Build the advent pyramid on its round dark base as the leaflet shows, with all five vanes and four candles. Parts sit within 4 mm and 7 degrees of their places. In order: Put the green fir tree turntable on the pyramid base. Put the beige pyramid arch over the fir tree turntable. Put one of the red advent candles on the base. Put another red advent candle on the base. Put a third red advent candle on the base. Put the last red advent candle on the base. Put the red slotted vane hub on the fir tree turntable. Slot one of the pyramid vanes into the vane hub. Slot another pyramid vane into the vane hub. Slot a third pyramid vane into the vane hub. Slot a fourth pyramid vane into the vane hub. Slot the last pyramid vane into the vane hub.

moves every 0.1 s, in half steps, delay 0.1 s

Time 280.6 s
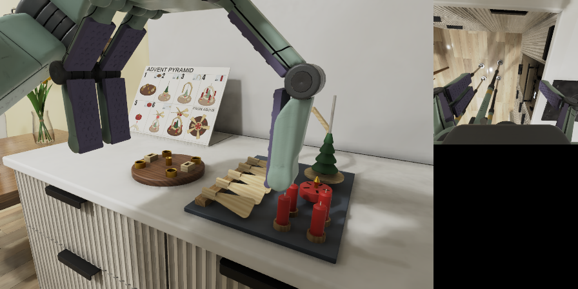C516 R493515288500600500588500453120e443487355

hold
B504497502
B513491506
B526482512
B537474518
B544469521
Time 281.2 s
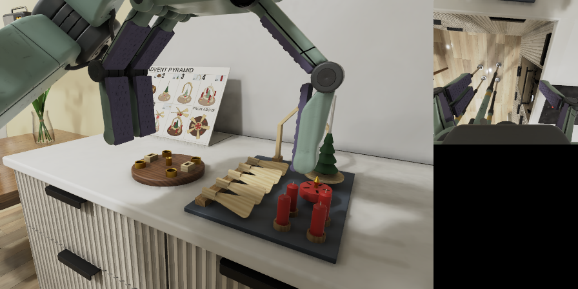C516 R501515296500600500590500456120e449486362

B548466523
B545469521
B539473519
B527481514
B514489508
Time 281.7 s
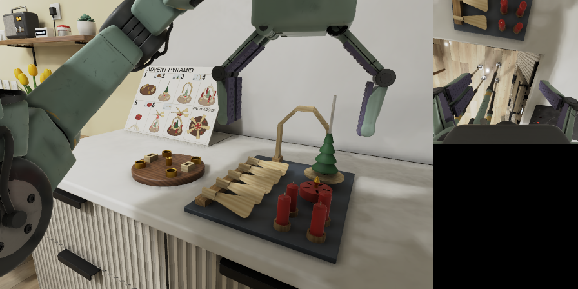C516 R520515317500600499593500462120e463487379

hold
hold
hold
hold
hold
